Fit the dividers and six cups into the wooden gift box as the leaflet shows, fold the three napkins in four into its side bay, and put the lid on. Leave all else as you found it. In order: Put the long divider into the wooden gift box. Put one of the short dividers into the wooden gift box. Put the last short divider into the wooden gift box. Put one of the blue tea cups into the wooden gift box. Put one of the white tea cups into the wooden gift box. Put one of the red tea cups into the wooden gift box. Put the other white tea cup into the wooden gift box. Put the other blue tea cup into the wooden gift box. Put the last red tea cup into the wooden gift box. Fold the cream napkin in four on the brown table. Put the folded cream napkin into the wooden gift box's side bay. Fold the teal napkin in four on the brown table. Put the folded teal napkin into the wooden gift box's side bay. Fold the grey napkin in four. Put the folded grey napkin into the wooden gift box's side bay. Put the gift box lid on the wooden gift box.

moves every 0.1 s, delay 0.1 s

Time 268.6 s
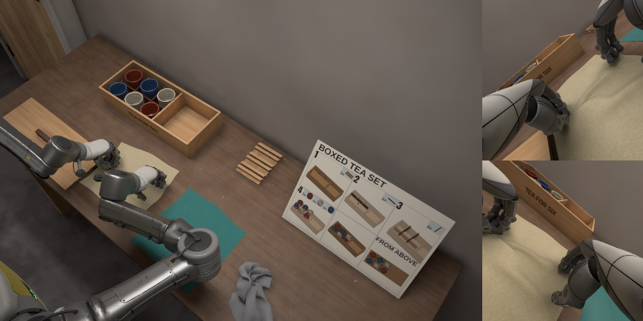C556 R412816434500600501552499585055t513515634i525586636m506586636r489587631e464757351 L375821461506600505429508430000t519449631i525439634m506441633r489442632e276737464

R500497499t499497500 Lt500491496
Lt500491496
Lt500491496
Lt500491496
Lt500491496
Lt500491496
Lt500491496
Lt500491496
Lt500491496
Lt500491496
Lt500491496
Lt500491496
Lt500491496
Lt500491496
L500500499t500491496
L500498499t500491496
L500496499t500491496
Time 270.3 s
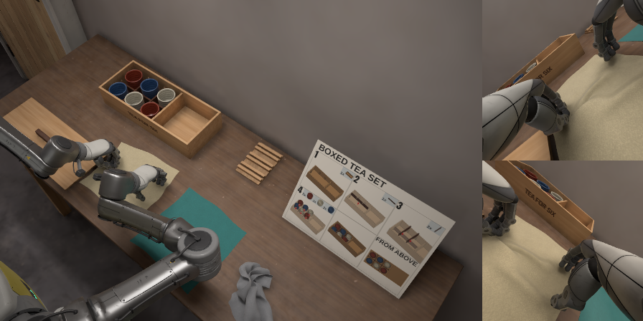C556 R412816434500600501552499585059t512514634i525588636m506588636r489589631e464757351 L375821461506600505429508430000t519449631i525439634m506441633r489442632e275737464

L501493499t500491496
L501492498t500492496
L500492498t498510504i500498501m500498502r500502500
L500493499t499506504i500502501m500501502r500505500
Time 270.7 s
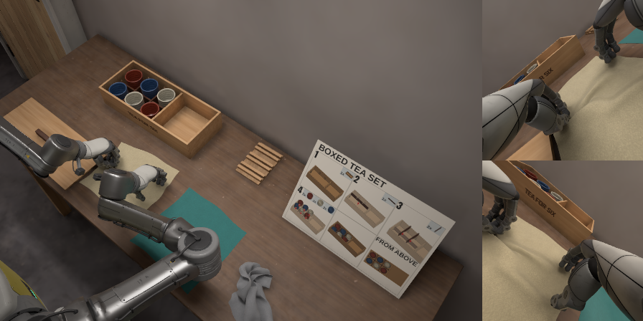C556 R412816434500600501552499585059t512514634i525588636m506588636r489589631e464757351 L375819461506600505429508430000t519449631i525439634m506441633r489442632e275736463

L500493499m500502501r500506500
L500494499t500498501i500504500m500504500
L500495499t500499500i500505500m500504500r500498500
Lt501493498i499504499m500502500
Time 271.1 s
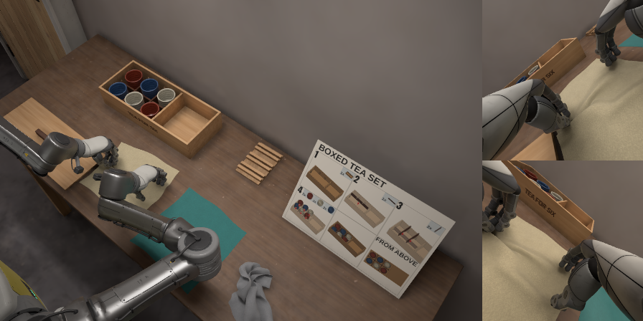C556 R412816434500600501552499585059t512514634i525588636m506588636r489589631e464757351 L375816461506600505429508430000t518454635i525441636m506443635r489448632e275734463

Lt501486495i498508497m500503498
Lt501489496i499506497
Lt500497499i500503499m500501500
Lt500497499
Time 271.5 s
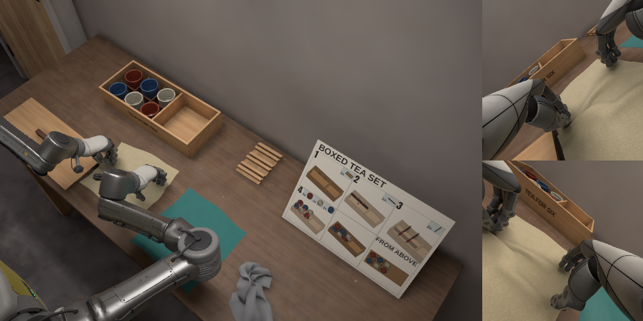C556 R412816434500600501552499585059t512514634i525588636m506588636r489589631e464757351 L375816461506600505429508430000t518453634i525442636m506444635r489445632e275734463

R500499499 L500499498499499501500t500500499i499500499m500498500r500497500
R500498500500501500500 Lt498508500i500494500m500491500r500491500
R500498501500502500500 L501499499499498502500t498515500i501489500m500492499r500486500
R500498501 L501499499498497502500t498515500i500489500m500488500
R501498501500502500500 L501499498498498502500r500492500
